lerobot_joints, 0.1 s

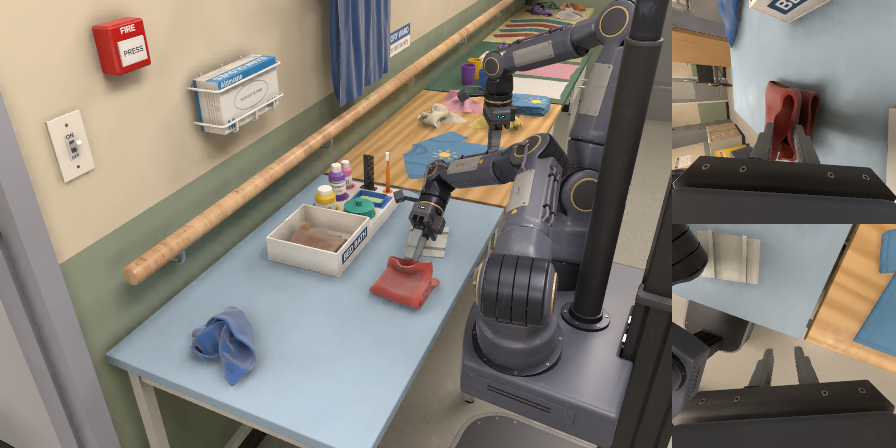R joints -33 -4 -58 108 -23 67 -48, 314 -418 207, 0 0 -100, 51 -86 -1, 29. L joints -79 95 -56 67 13 94 37, 370 -57 56, -4 81 -59, 2 -59 -81, 28. Torso joints 450. Base. Camera -128 1002 830, 48 -72 -50, -84 -53 -4
{"right_j1.pos": -33.0, "right_j2.pos": -4.1, "right_j3.pos": -58.3, "right_j4.pos": 107.9, "right_j5.pos": -23.4, "right_j6.pos": 67.2, "right_j7.pos": -48.0, "right_grip.pos": 26, "left_j1.pos": -79.4, "left_j2.pos": 95.1, "left_j3.pos": -56.4, "left_j4.pos": 67.1, "left_j5.pos": 12.8, "left_j6.pos": 93.8, "left_j7.pos": 36.7, "left_grip.pos": 26, "t1.pos": 449.5, "forward.pos": 0.0, "left.pos": 0.0, "turn_left.pos": 0.0}

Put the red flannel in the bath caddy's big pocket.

{"right_j1.pos": -33.0, "right_j2.pos": -4.1, "right_j3.pos": -58.3, "right_j4.pos": 107.9, "right_j5.pos": -23.4, "right_j6.pos": 67.2, "right_j7.pos": -48.0, "right_grip.pos": 26, "left_j1.pos": -79.0, "left_j2.pos": 94.9, "left_j3.pos": -56.2, "left_j4.pos": 64.3, "left_j5.pos": 12.9, "left_j6.pos": 96.0, "left_j7.pos": 37.3, "left_grip.pos": 26, "t1.pos": 449.6, "forward.pos": 0.0, "left.pos": 0.0, "turn_left.pos": 0.0}
